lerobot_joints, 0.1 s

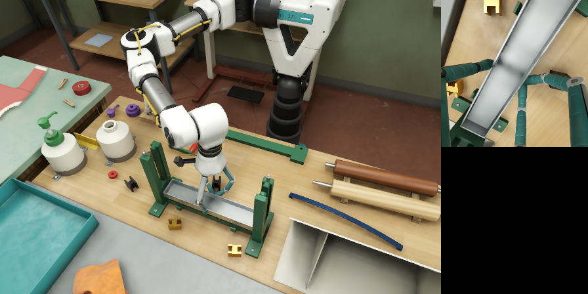R joints 92 28 -91 85 -98 84 54, 600 -39 60, 11 1 -99, -99 -5 -11, 42, tips 0 -43 199, 5 19 193, -5 19 193. Torso joints 289. Base. Camera 994 237 830, -57 -34 -75, -46 89 -5
{"j1.pos": 91.6, "j2.pos": 28.0, "j3.pos": -90.8, "j4.pos": 85.1, "j5.pos": -98.1, "j6.pos": 83.7, "j7.pos": 54.5, "grip.pos": 24, "thumb_x.pos": 0.0, "thumb_y.pos": -43.1, "thumb_z.pos": 198.5, "index_x.pos": 4.6, "index_y.pos": 19.3, "index_z.pos": 192.9, "middle_x.pos": -5.3, "middle_y.pos": 19.3, "middle_z.pos": 193.0, "t1.pos": 289.1, "forward.pos": 0.0, "left.pos": 0.0, "turn_left.pos": 0.0}

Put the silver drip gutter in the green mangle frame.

{"j1.pos": 90.7, "j2.pos": 27.7, "j3.pos": -91.1, "j4.pos": 84.2, "j5.pos": -99.0, "j6.pos": 82.6, "j7.pos": 54.1, "grip.pos": 16, "thumb_x.pos": 0.0, "thumb_y.pos": -1.2, "thumb_z.pos": 186.7, "index_x.pos": -12.3, "index_y.pos": -6.8, "index_z.pos": 181.9, "middle_x.pos": 11.7, "middle_y.pos": -6.8, "middle_z.pos": 182.0, "t1.pos": 289.2, "forward.pos": 0.0, "left.pos": 0.1, "turn_left.pos": 0.0}
